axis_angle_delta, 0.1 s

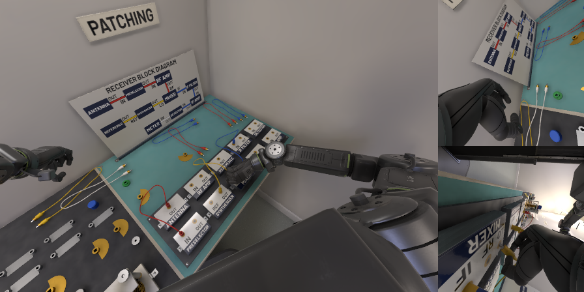R 398 -169 901, 64 51 -57, -62 79 0, 1, tips 15 28 90, 16 47 91, 5 38 52, -9 36 47, -18 35 43. L 499 292 1054, 5 17 -98, -97 26 0, 12, tips 14 -22 90, 14 -57 91, 5 -36 63, -8 -33 56, -18 -32 50. Base. Head -22 51. Camera 124 -28 1453, 58 -23 -78, -37 -93 0

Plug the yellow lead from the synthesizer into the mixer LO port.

right position: -0.6 -0.5 0.1; gripper: 0.1; thumb: 0.3 1.2 -0.6; index: 0.3 -1.2 -0.8; ring: 0.0 -0.1 0.1; little: 0.0 0.0 0.0
left position: 0.0 0.0 0.0; gripper: 1.2; thumb: 0.0 0.1 0.0; index: 0.0 0.0 0.0; middle: 0.0 0.0 0.1; ring: 0.0 0.0 -0.1; little: 0.0 0.0 0.0
base: 0.0 0.0 0.0
